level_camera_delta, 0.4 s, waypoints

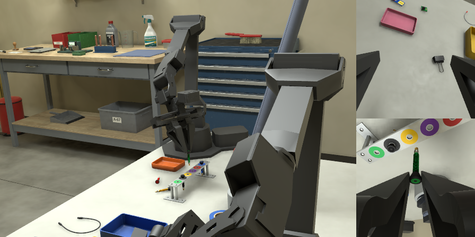R -2 433 1217, 27 87 -41, 82 1 57, 11. L -88 352 494, -71 57 42, 35 -24 91, 66. Camera 551, -2 27 96, 100 6 0

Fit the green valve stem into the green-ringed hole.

R468506450502456499490 L500500500
